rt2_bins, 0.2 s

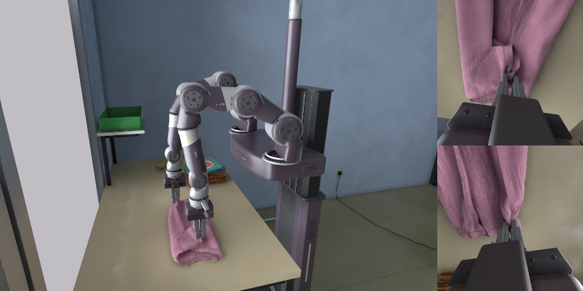R 397 -156 27, 0 0 -100, 100 0 0, 9. L 343 137 36, 0 0 -100, -100 0 0, 13. Base. Camera 498 962 639, -25 -92 -30, -96 26 0

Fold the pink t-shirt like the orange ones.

0 127 128 128 128 128 128 207 127 128 127 128 128 128 205 128 128 128
